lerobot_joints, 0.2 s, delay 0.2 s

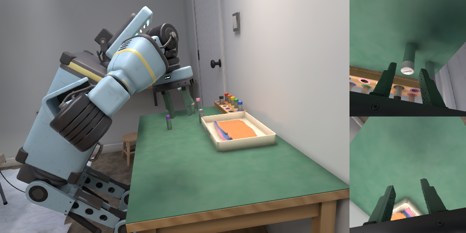R joints 143 79 -72 121 103 -115 -18, 398 -407 986, 14 -7 -99, -87 47 -16, 45. L joints 134 55 -89 128 -109 85 -107, 519 223 875, 48 0 -88, 0 100 0, 40. Torso joints 266. Base. Camera 331 -1109 1178, 7 96 -27, 99 -10 -11
{"right_j1.pos": 143.4, "right_j2.pos": 79.1, "right_j3.pos": -72.1, "right_j4.pos": 121.2, "right_j5.pos": 103.4, "right_j6.pos": -115.0, "right_j7.pos": -17.5, "right_grip.pos": 41, "left_j1.pos": 134.3, "left_j2.pos": 54.9, "left_j3.pos": -89.1, "left_j4.pos": 127.5, "left_j5.pos": -108.7, "left_j6.pos": 84.8, "left_j7.pos": -106.6, "left_grip.pos": 36, "t1.pos": 266.2, "forward.pos": 0.0, "left.pos": 0.0, "turn_left.pos": 0.0}

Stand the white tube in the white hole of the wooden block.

{"right_j1.pos": 143.4, "right_j2.pos": 79.1, "right_j3.pos": -72.1, "right_j4.pos": 121.2, "right_j5.pos": 103.4, "right_j6.pos": -115.0, "right_j7.pos": -17.5, "right_grip.pos": 41, "left_j1.pos": 131.8, "left_j2.pos": 54.5, "left_j3.pos": -90.3, "left_j4.pos": 126.3, "left_j5.pos": -111.8, "left_j6.pos": 82.9, "left_j7.pos": -106.9, "left_grip.pos": 36, "t1.pos": 266.3, "forward.pos": 0.0, "left.pos": 0.0, "turn_left.pos": 0.0}
